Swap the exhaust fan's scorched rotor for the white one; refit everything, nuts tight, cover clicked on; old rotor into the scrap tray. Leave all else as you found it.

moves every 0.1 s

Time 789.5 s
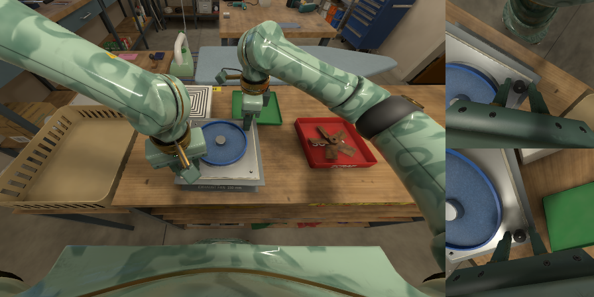C556 R521586330500600501510499600036e583551299 L478586288500600500404500470036e415497293

hold
L500500500
R500499500500504500464 L500500500500504500464
R500499500500522500500 L500499499500522500500
R500500500500542500500 L500499499500542500500
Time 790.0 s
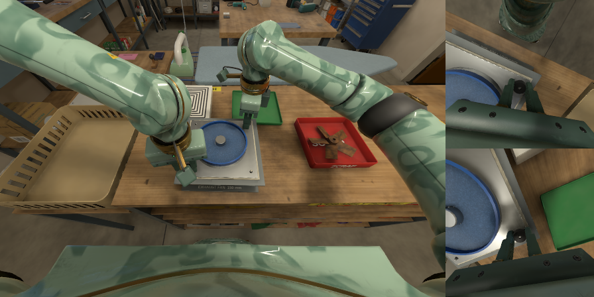C556 R521586330500600500530500595023e584549300 L478586288500600500401500490023e415497293

R500500500500552500500e504486502 L500499499500552500500
R500500499500554500500 L500499499500555500500
R500500499500554500500 L500499499500555500500
R500500499500554500500 L500499499500554500500
R500500499500554500500 L500499499500554500500
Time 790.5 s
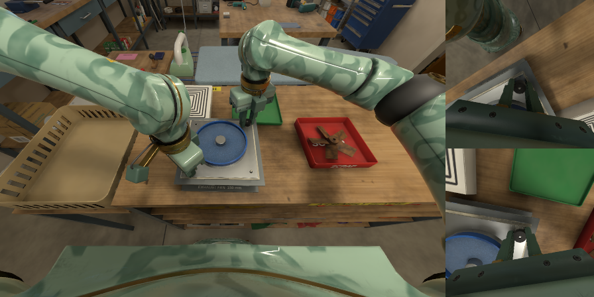C556 R521586330500600500592500539023e586541300 L478586288500600500429500570023e410507295

R499500499500554500500 L500499499500554500500e494521504
R499500499500555500500 L500500499500554500500
R499500499500554499500 L501500499500554500500
R499500499500554499500 L501500498500555500500
R499500499500554499500 L501500498500555500500
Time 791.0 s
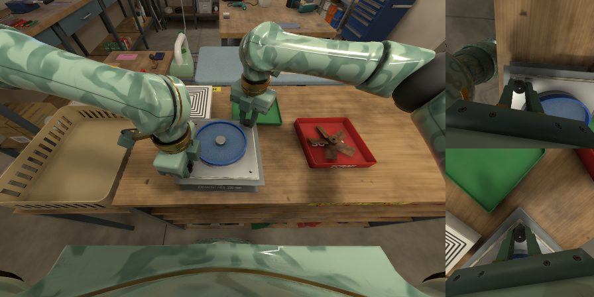C556 R521586330500600500578500437023e587532301 L478587289500600500528500596023e408517297

R499500499500555500500 L501500498500554500500
R498500499500555500500 L501500498500554499500e497522502
R498500500500554499500 L500500498500554499500
R498500500500554499500 L500500497500555499500
R498500500501554500500 L500500497500555499500
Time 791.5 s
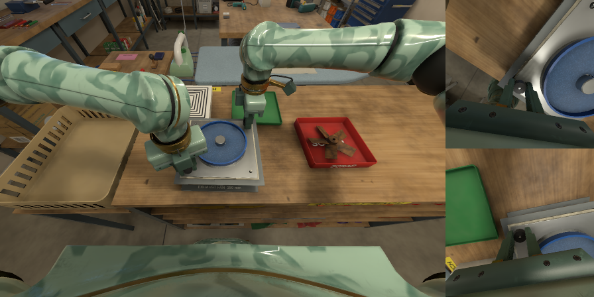C556 R521586330500600500501500400023e586523300 L478586289500600500591500541023e406527298

R498500501501554500500 L500500497499554499500
R498500501501554500500 L500500497499554500500e500522501
R498500501501554500500 L500500497499554500500
R498500502501554499500 L499500497499555500500
R499500502501552499500 L499500497499553500500
